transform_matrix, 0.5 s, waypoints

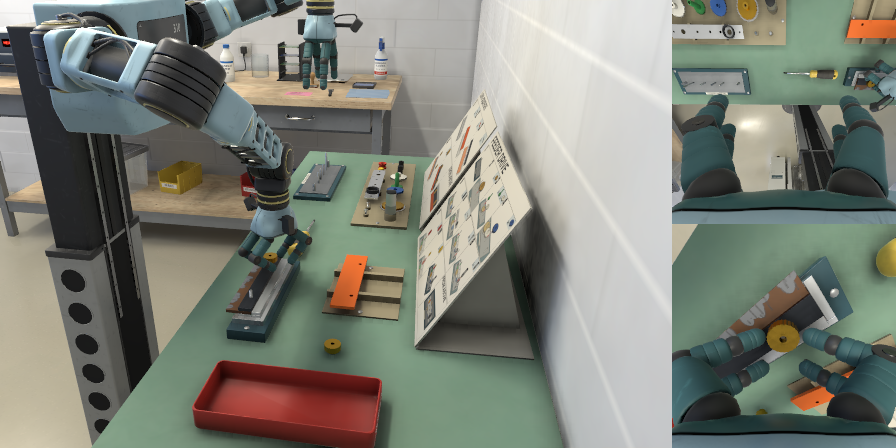R 355 -121 44, 0 0 -100, 61 79 0, 32, tips 19 -24 109, 19 24 110, -19 23 109, -19 -23 109. L 381 200 355, 0 0 -100, 0 -100 0, 112, tips 19 66 131, 19 -66 131, -19 -66 131, -19 66 131. Base. Camera 638 -1050 577, -16 90 -41, 98 18 0
right matrix: -0.790 0.613 -0.002 0.355 0.613 0.790 -0.002 -0.121 0.000 -0.002 -1.000 0.044; gripper: 0.032; thumb: 0.019 -0.024 0.109; index: 0.019 0.024 0.110; middle: -0.019 0.023 0.109; ring: -0.019 -0.023 0.109
left matrix: 1.000 0.000 -0.002 0.381 0.000 -1.000 -0.001 0.200 -0.002 0.001 -1.000 0.355; gripper: 0.112; thumb: 0.019 0.066 0.131; index: 0.019 -0.066 0.131; middle: -0.019 -0.066 0.131; ring: -0.019 0.066 0.131
base: 0.000 0.000 0.000

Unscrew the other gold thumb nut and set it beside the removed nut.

right matrix: 0.381 0.924 -0.006 0.333 0.924 -0.381 -0.007 -0.127 -0.009 -0.003 -1.000 0.045; thumb: 0.019 -0.023 0.109; index: 0.019 0.024 0.109
left matrix: 1.000 0.001 -0.002 0.381 0.001 -1.000 0.000 0.199 -0.002 0.000 -1.000 0.355
